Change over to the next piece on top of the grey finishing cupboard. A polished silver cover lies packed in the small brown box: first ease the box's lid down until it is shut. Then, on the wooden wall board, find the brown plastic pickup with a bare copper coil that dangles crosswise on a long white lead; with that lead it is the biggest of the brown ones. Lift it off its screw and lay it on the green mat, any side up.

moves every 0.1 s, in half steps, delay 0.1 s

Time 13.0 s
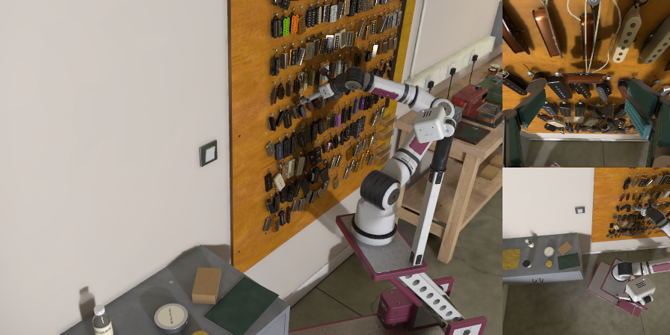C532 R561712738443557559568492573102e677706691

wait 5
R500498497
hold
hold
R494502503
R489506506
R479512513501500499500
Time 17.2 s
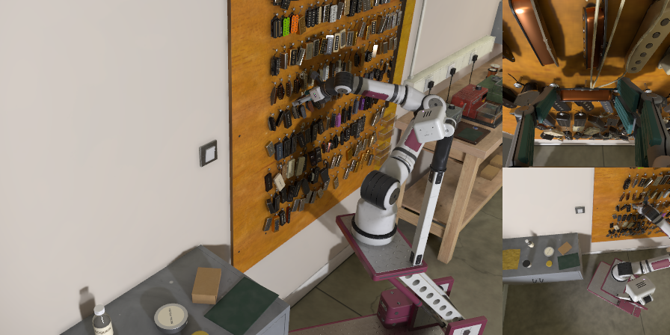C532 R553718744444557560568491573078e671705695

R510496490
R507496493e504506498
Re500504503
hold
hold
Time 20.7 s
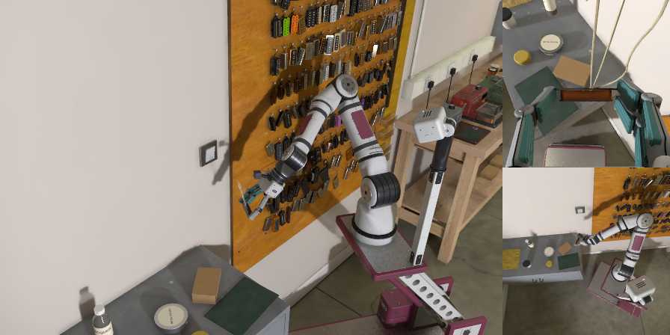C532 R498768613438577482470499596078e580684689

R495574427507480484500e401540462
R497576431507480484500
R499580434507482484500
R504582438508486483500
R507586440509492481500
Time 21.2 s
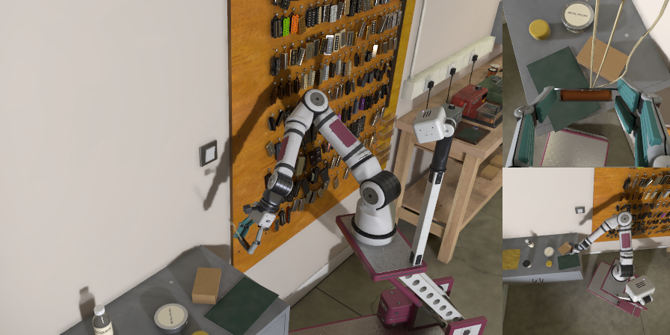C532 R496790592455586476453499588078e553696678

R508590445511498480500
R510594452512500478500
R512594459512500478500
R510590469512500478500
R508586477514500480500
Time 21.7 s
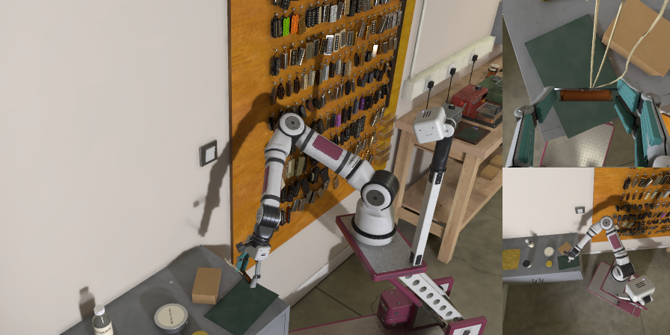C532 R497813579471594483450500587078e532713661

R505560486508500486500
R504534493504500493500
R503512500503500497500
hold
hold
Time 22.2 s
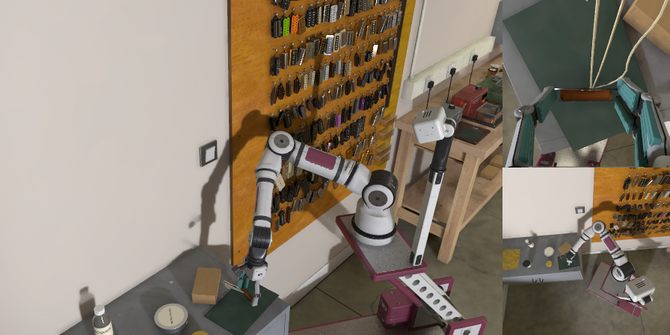C532 R499831575485598491450500586078e525724652

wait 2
R501496501
R500496503
hold
R501496501
hold
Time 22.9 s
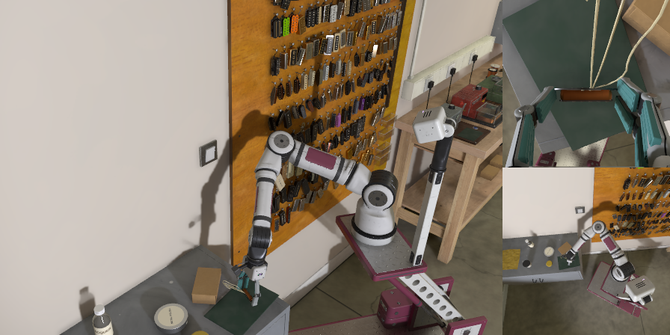C532 R499831575485598492450500586078e525724653

hold
R500502500
R500508500
R501516499
R503522500
R501522501
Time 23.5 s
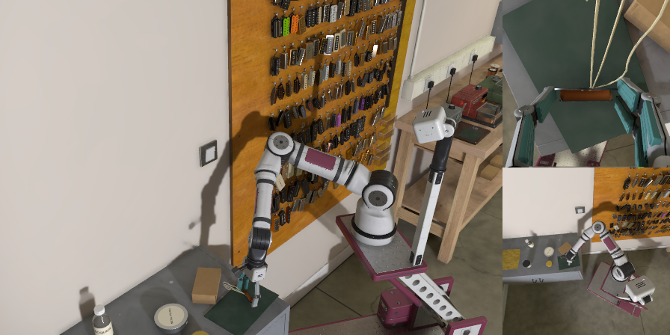C532 R499833575485599492450500586078e525726652

R501518501
R500510500
hold
R500498500
hold
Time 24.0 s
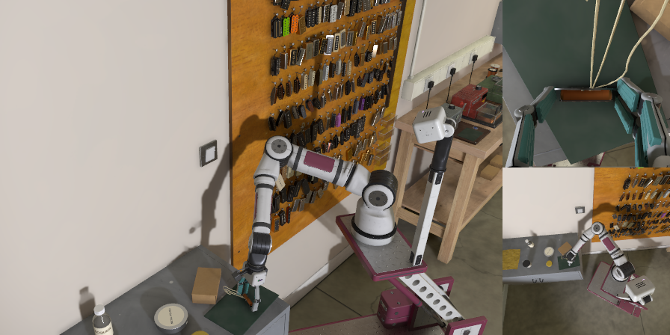C532 R499838575485599492450500586078e524729652

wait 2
R500498500500500500523
R500496500
hold
R501496501
R503496503
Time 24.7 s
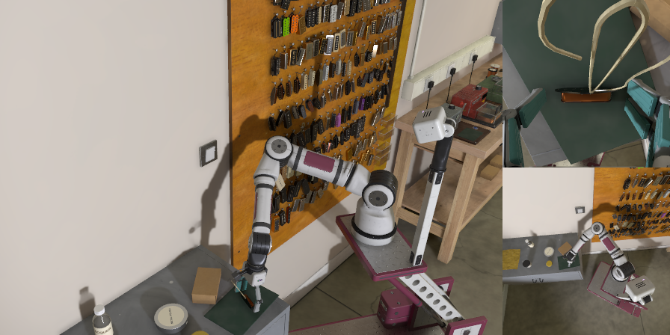C532 R499837575485599492450500586102e524729652

R503492503
R507484504
R513474507499500501500
R520458511496500504500
R526442513495500509500
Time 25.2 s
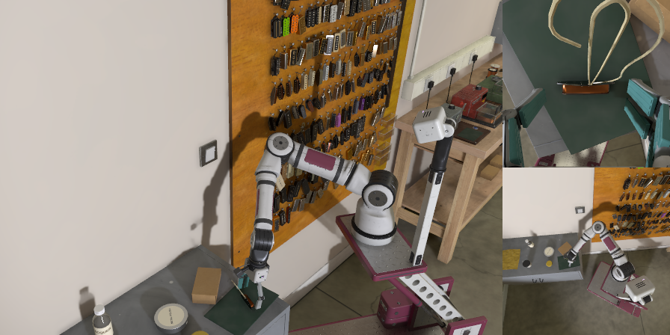C532 R500834576484598491450500586102e525726653

R527428515493500513500
R527418515491500516500
R526418516489500517500
R524424515489498517500
R520442511492498514500
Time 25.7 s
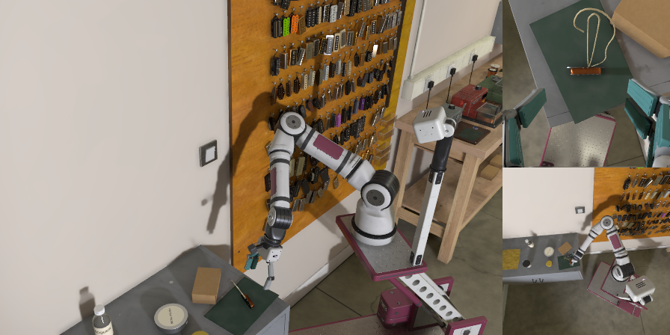C532 R508813580470594483450500587102e534710663

R514460508495500509500
R507478504
R501492501499500501500
hold
hold
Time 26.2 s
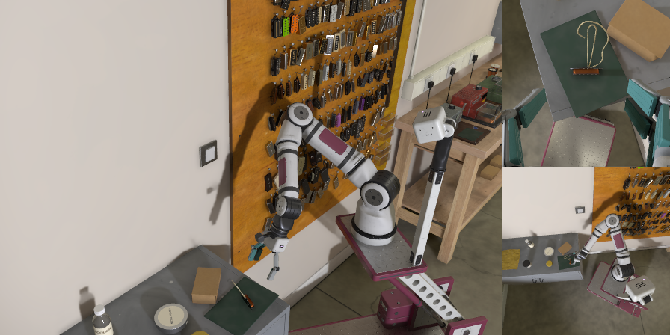C532 R510806582465591479450500586102e541703668

hold
hold
hold
hold
R501498499
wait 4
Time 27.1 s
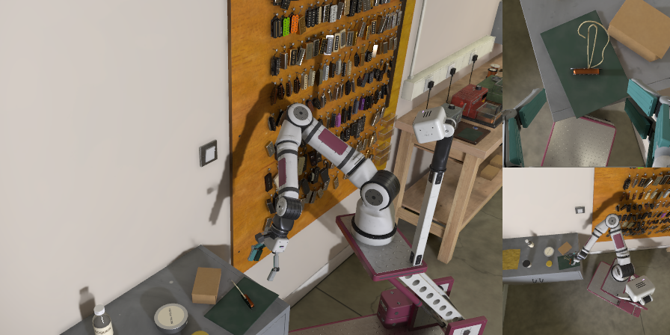C532 R510806582465591479449500586102e540704668

hold
hold
hold
hold
hold
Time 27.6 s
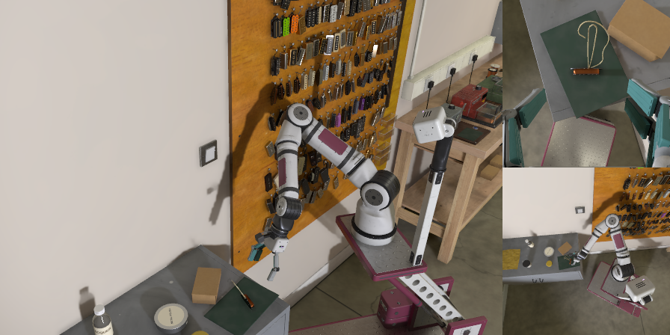C532 R510806582465591479449500586102e540704668

done
